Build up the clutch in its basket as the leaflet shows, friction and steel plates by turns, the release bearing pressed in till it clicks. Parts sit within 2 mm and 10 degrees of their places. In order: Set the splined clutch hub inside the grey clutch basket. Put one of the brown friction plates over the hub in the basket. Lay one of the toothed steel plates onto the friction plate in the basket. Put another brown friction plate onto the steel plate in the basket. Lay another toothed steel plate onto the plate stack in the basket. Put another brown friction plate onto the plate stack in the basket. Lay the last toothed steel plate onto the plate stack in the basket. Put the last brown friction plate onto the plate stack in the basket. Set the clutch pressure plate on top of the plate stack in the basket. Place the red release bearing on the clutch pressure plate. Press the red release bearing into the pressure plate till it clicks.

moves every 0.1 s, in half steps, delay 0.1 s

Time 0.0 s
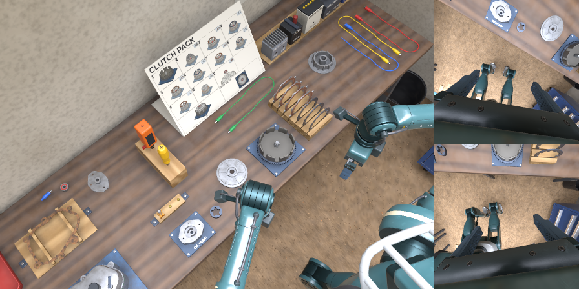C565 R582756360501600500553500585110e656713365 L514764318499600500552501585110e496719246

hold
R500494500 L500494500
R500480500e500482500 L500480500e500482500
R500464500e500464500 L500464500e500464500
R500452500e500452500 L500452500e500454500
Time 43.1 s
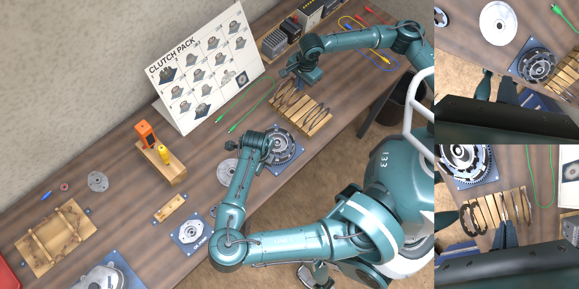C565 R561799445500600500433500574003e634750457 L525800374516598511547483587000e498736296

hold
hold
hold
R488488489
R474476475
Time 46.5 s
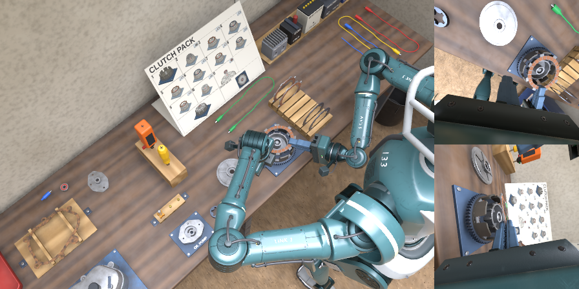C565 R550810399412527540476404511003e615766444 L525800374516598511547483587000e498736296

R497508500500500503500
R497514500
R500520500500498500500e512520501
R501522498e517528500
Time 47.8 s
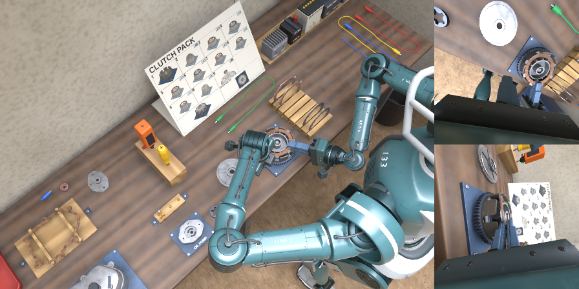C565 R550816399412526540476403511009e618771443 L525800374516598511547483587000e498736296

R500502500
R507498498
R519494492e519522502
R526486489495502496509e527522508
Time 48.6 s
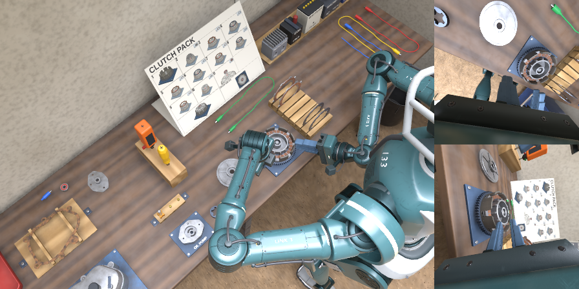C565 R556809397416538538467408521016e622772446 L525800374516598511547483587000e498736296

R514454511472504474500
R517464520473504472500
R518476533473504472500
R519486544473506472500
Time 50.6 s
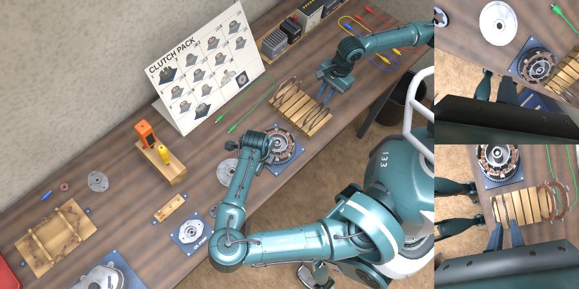C565 R579800433480596482432499574016e662750461 L525800374516598511547483587000e498736296

R496524495501500498500
R493536492
R490538493
R492532494
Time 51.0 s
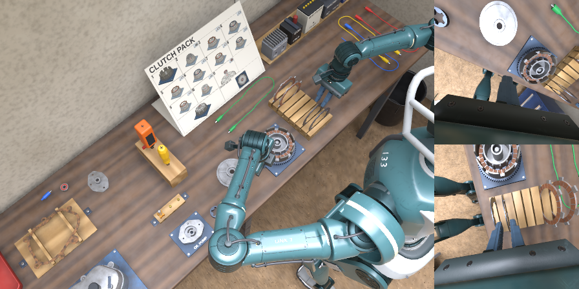C565 R578805432481597483432500573016e661752461 L525800374516598511547483587000e498736296

R495520496
R500510497
hold
R500500500
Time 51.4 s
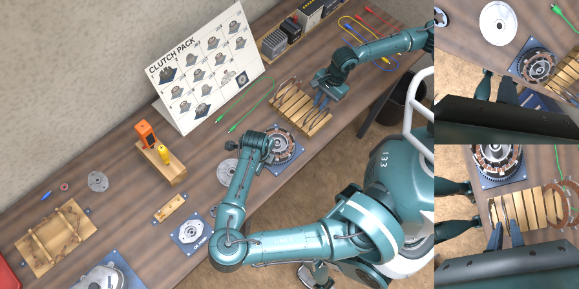C565 R577809431481597483432500573016e660754461 L525800374516598511547483587000e498736296

R499500502498500499484
hold
R500500500
hold
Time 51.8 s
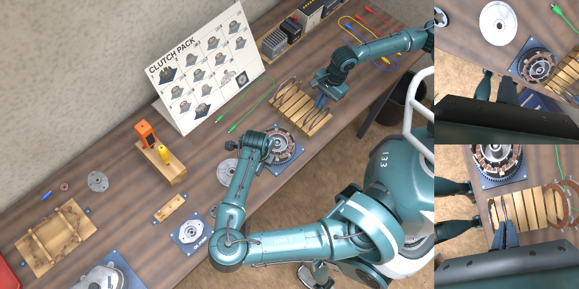C565 R577809431481597482432500573002e659754461 L525800374516598511547483587000e498736296

R500496500
R500478500e500482503
R500458500
R501448498
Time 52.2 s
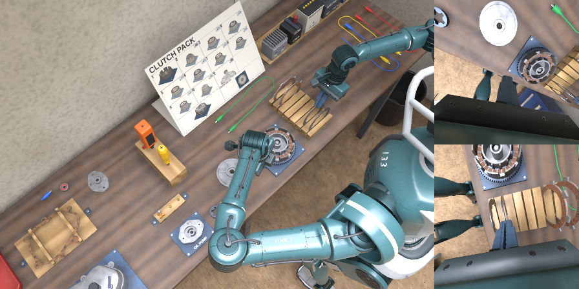C565 R577806431481597482432500573002e659753461 L525800374516598511547483587000e498736296

R501450498
R501468498
R500488500
hold
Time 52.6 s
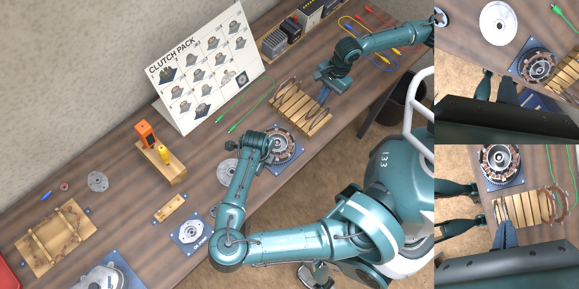C565 R577798431481597482432500574002e659749461 L525800374516598511547483587000e498736296

hold
R485486486
R469472472502500501500
R449460452503500502500
R437458438505500506500
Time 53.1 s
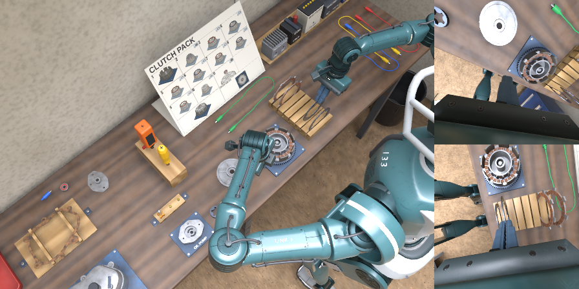C565 R574795429481597483432500574002e655748461 L525800374516598511547483587000e498736296

R431466428512498511500
R434482428517496518500e420480483
R450498440522496521500
R468506456524496525500
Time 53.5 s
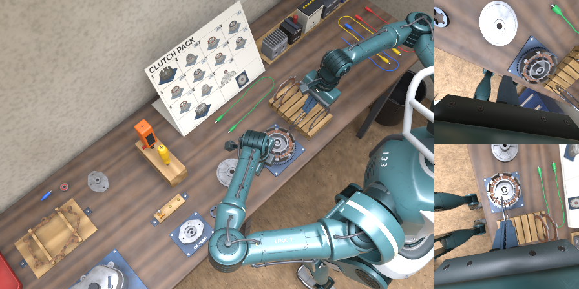C565 R560789415474596490432489572002e638744459 L525800374516598511547483587000e498736296

R483510470525496526500
R488514479527496528500
R492518481530496527500
R492518481530496527500
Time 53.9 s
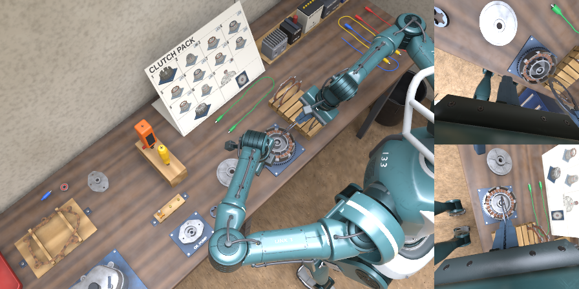C565 R555790408457590507434463566002e632744457 L525800374516598511547483587000e498736296

R490518483527496528500
R489518484527494528500
R489520484528494526500
R490520483530496527500
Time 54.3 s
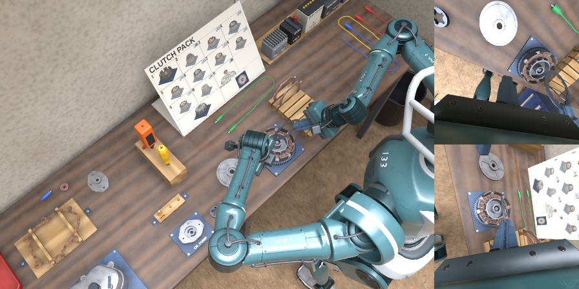C565 R553794404439576522442438553002e627747455 L525800374516598511547483587000e498736296

R489520484528496529500
R488522486528496529500
R488526489527496528500e466528475
R493532490528496526500
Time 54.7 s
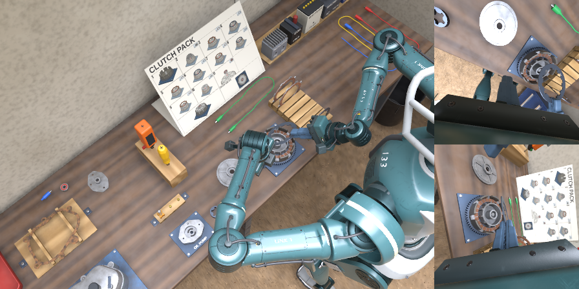C565 R551799401425557534455419537002e620753451 L525800374516598511547483587000e498736296

R498540493530496527500
R501546496527496528500
R501540498522496524500
R501530498516496515500e498534486
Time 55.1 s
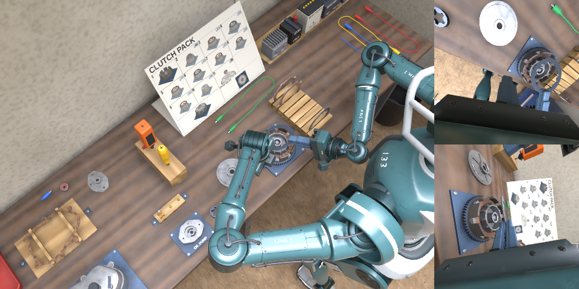C565 R550807399415533540472406518002e614761445 L525800374516598511547483587000e498736296

R501516498510498507500e504522495
hold
hold
hold
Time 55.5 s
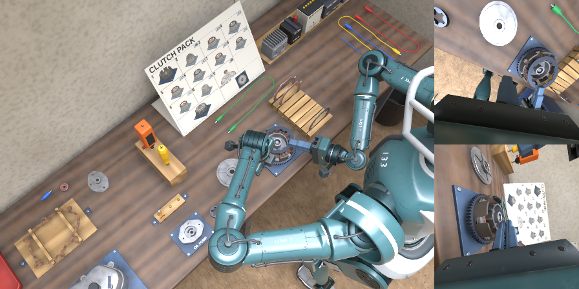C565 R550811398412524541478403510002e614766443 L525800374516598511547483587000e498736296

R499500502e506506502
R499502502e512512504
R499508502e515518504
R497512500502498501500e513518502
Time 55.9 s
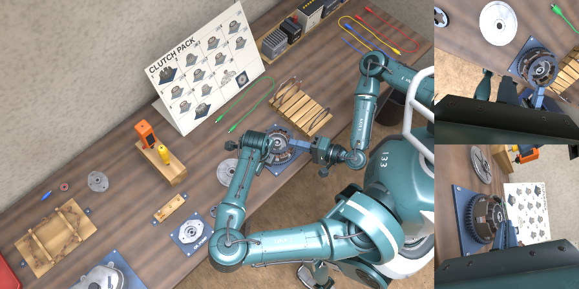C565 R550811399412524541478403510002e615768443 L525800374516598511547483587000e498736296

R497516500
R499518502
R500516500
R500512500e511518498
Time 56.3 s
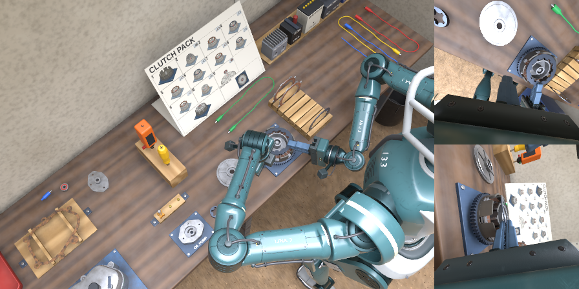C565 R550814399411523540479403509002e617771443 L525800374516598511547483587000e498736296

R500506500
hold
R500500500
hold
R500500500500500500510
R500500500500500500507
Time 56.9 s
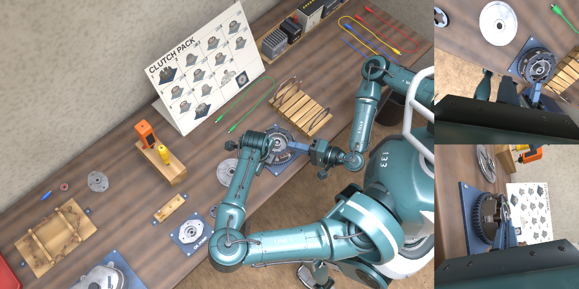C565 R550816399412523540479403509002e619773443 L525800374516598511547483587000e498736296

hold
hold
R501500498
R511498496e514514501
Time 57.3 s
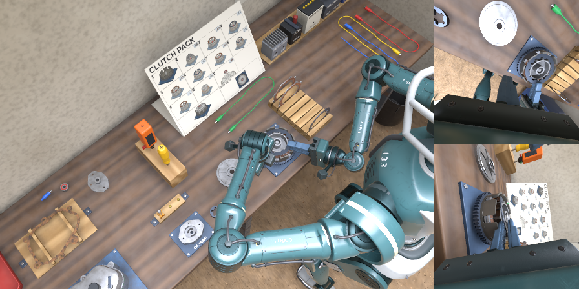C565 R550816399412523540479403509007e619773443 L525800374516598511547483587000e498736296

R522492491498500499509e526524502
R527482490493502492500e524514508
R528470493489504484500
R524462498482508477500
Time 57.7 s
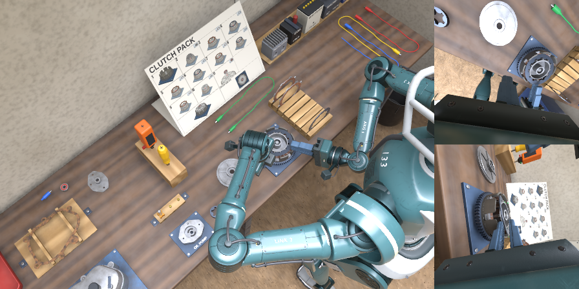C565 R553814397412526540477403511016e622776444 L525800374516598511547483587000e498736296

R516456502480510473500
R512456507479510472500
R510458513479508472500
R505466526479508472500
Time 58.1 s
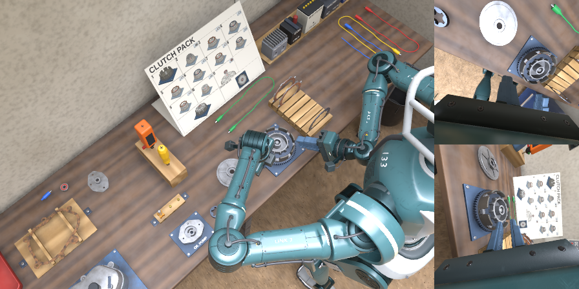C565 R557805398422547541460412526016e624772447 L525800374516598511547483587000e498736296

R499476542479508472500
R494484555479510472500
R491488566478510469500e534458531
R488488569478508469500
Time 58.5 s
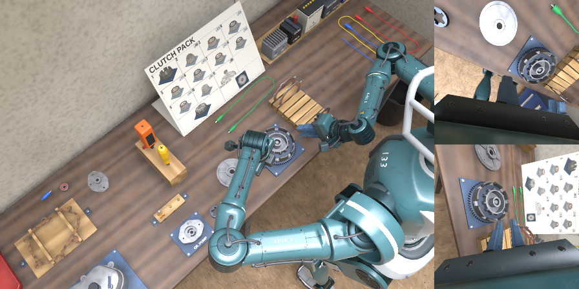C565 R557800406436568537446427541016e628766452 L525800374516598511547483587000e498736296

R488488569479508472500
R490488567479510472500
R491488568479510472500
R494490565477508470500
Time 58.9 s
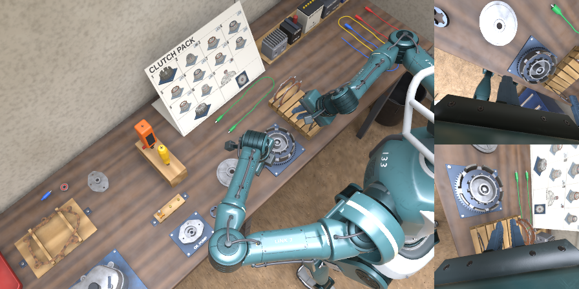C565 R555797420455585528435447555016e634759456 L525800374516598511547483587000e498736296

R497494568477508470500
R501500568479510472500
R504506568479510472500
R504508568479508472500
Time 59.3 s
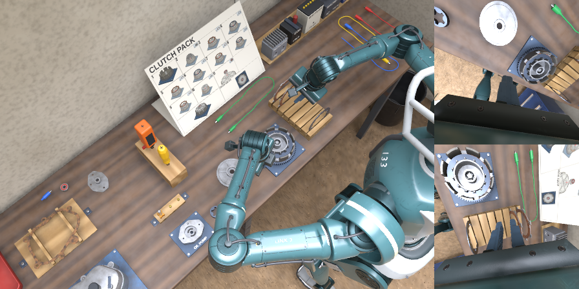C565 R554796435476596516430472566016e635755457 L525800374516598511547483587000e498736296

R504508565480508473500
R505506554484508478500
R504504538489506484500
R503502520494502491500
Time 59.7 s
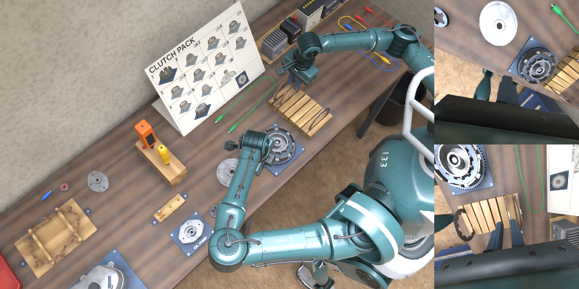C565 R555798448496600502432495573016e631753456 L525800374516598511547483587000e498736296

R501500506
hold
hold
R500512500
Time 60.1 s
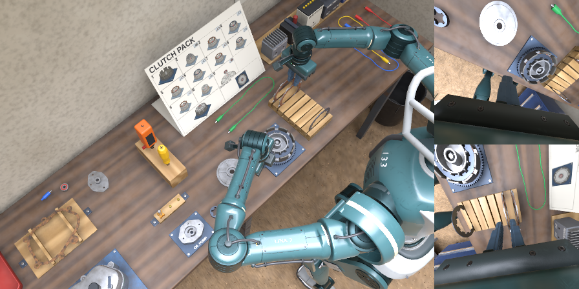C565 R556798450500600499432500573016e630753455 L525800374516598511547483587000e498736296

R500524503
R500534503
R502538501503502500500
R500532500
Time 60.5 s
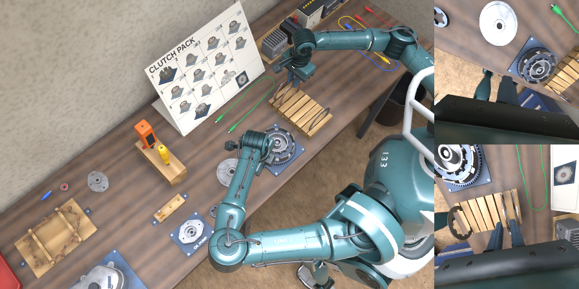C565 R556802451500600500432500573016e630755455 L525800374516598511547483587000e498736296

R500520500
R500510500
hold
R500500500
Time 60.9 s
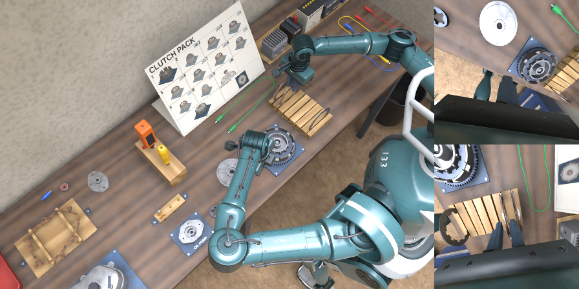C565 R556807450500600501433499574016e630757455 L525800374516598511547483587000e498736296

R500498500500500500484
hold
hold
hold
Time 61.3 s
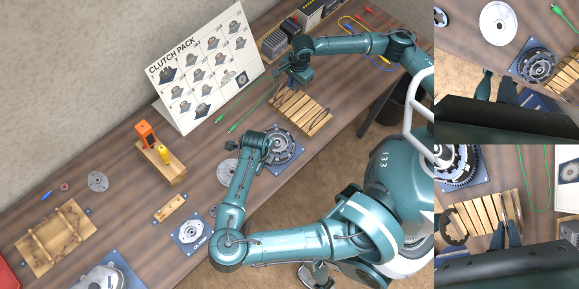C565 R556807450500600501433499574005e630757455 L525800374516598511547483587000e498736296

hold
hold
R500498500
R500480500
R500458500
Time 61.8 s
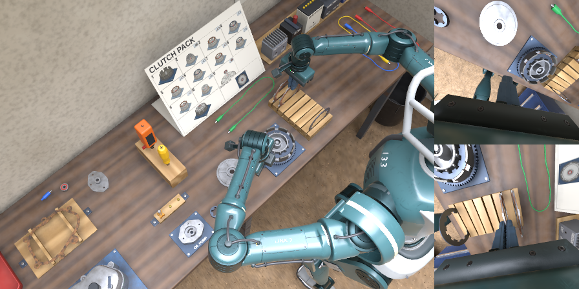C565 R556807450500600501433500574003e630757455 L525800374516598511547483587000e498736296

R500446500
R501450498
R500470497e500478503
R500488500e499486502
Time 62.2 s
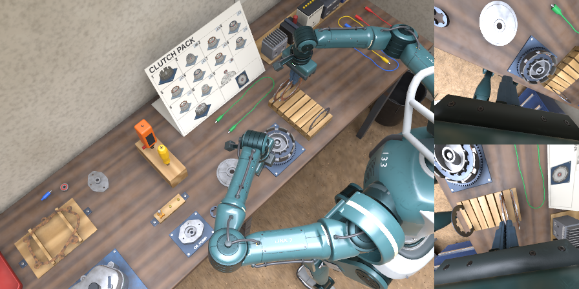C565 R556797450500600501433499574003e630753455 L525800374516598511547483587000e498736296

hold
hold
R487488488
R473474472499498502500
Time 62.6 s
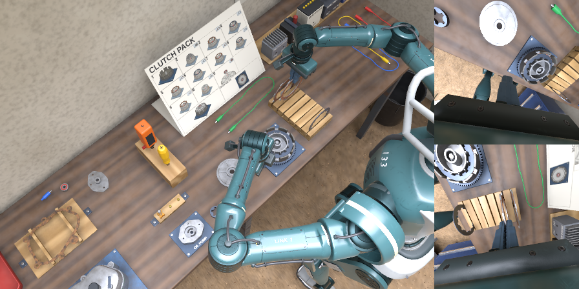C565 R556796450500600501433499574003e630751456 L525800374516598511547483587000e498736296

R453460452
R442458441502498504500
R436466429507496510500
R440480427511494518500
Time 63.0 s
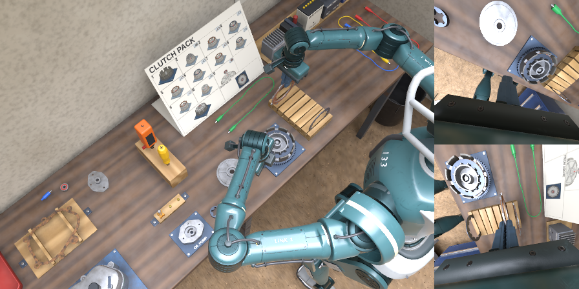C565 R546788440498600502432497573003e621748452 L525800374516598511547483587000e498736296

R457494430515494524500
R477502440518494526500
R498510449521492528500
R514514455521492528500e524508515
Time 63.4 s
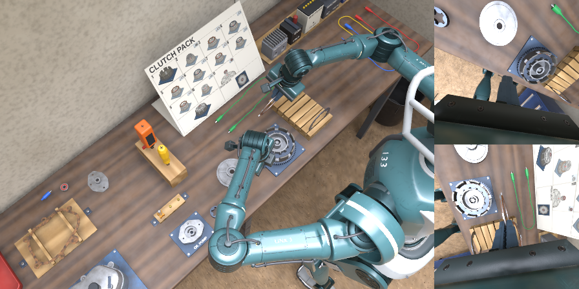C565 R538787427480597513431477568003e615748448 L525800374516598511547483587000e498736296

R520518457521492528500 Le500498500
R520518457521490528500
R520518457521490528500
R520522457521492528500
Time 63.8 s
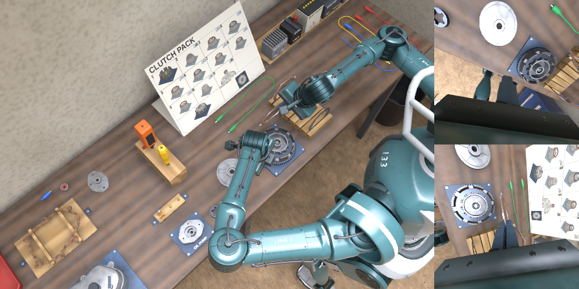C565 R541790417459587526434452558003e620749451 L525800374516598511547483587000e498735296

R518520459520492527500
R518522459521492528500
R517522460521492528500
R517522460520490530500
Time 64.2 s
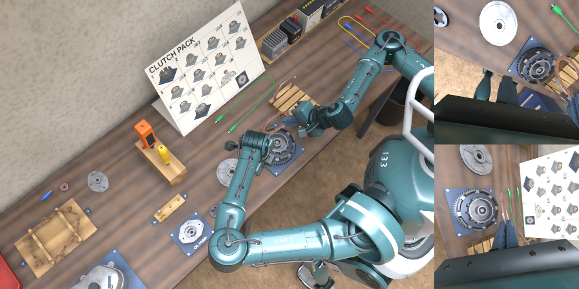C565 R545795408440572535443431545003e621754451 L525800374516598511547483587000e498736296

R514522461520490530500
R515524464523492530500
R512530471523492530500
R508536479523492530500
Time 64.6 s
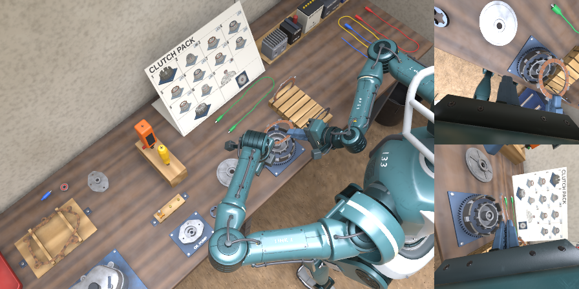C565 R549799400424551540458414529003e619761448 L525800374516598511547483587000e498736296

R507542490521492528500
R505544496521492528500
R502538501516494525500
R502528501511494518500
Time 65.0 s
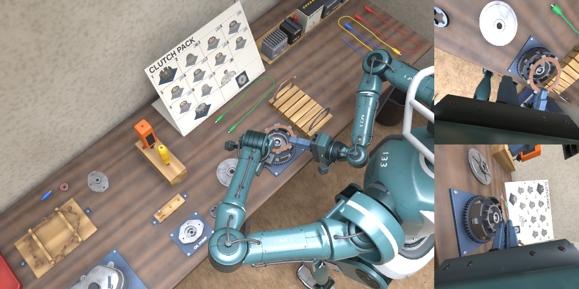C565 R550808398413528541475404513003e618769445 L525800374516598511547483587000e498736296

R502516501e508518496
hold
R500500500
R500498500502500501500
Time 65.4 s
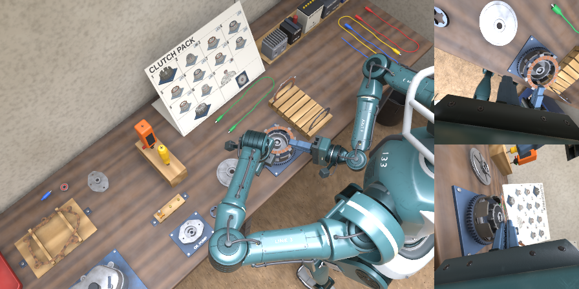C565 R550811398411522540481402510003e619773444 L525800374516598511547483587000e498736296

hold
hold
R500502500
R500504500
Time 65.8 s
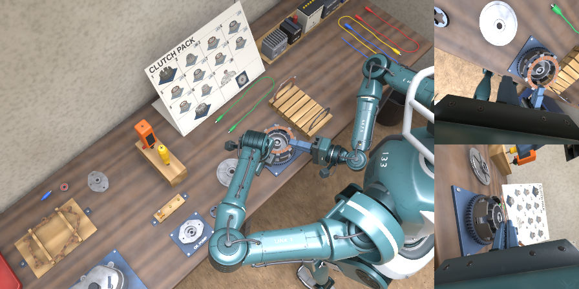C565 R550811398411521541481402509003e619773444 L525800374516598511547483587000e498736296

R500506500
R499510502
R499516502
R500518500
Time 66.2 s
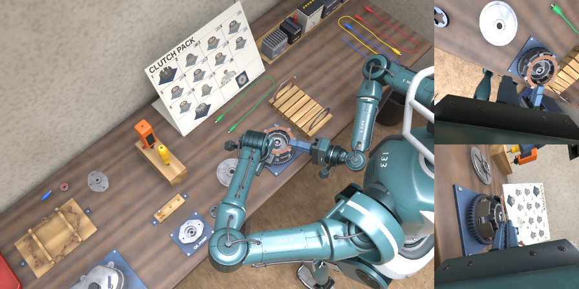C565 R550813399411521541481402509003e619773444 L525800374516598511547483587000e498736296

R500516500
R500512500
hold
hold
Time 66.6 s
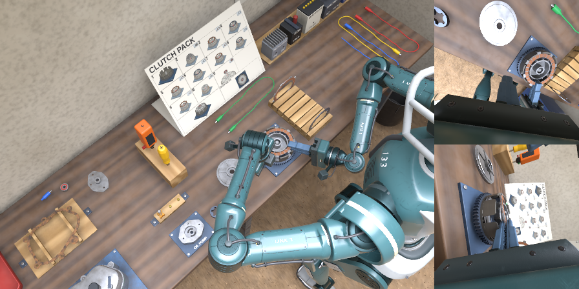C565 R550816399411521541481402509003e620775443 L525800374516598511547483587000e498736296

hold
R500500500500500500510
R500500500500500500506
hold
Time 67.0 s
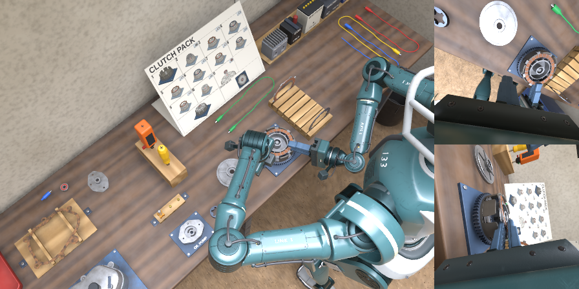C565 R550815399411520541482402509011e620775443 L525800374516598511547483587000e498736296

hold
R507500498
R518498493e520518503
R527490490496500495509e528518506
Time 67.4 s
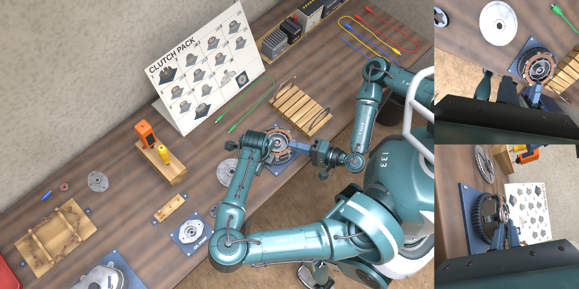C565 R551815398411521541481402509007e620775443 L525800374516598511547483587000e498736296

R530478490488500489500
R526468492482502481500
R517458500478504479500
R512454504475504476500
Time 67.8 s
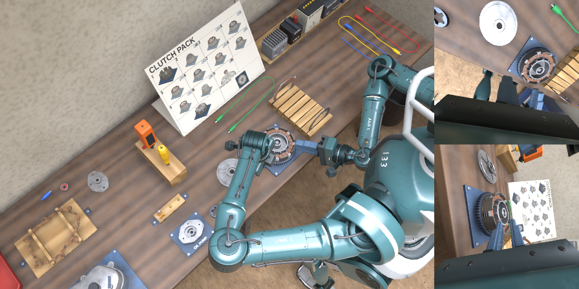C565 R556810397414533539472406518016e625776445 L525800374516598511547483587000e498736296

R514454505474504475500
R516462509475504474500
R518472519475504474500
R520480530475504474500
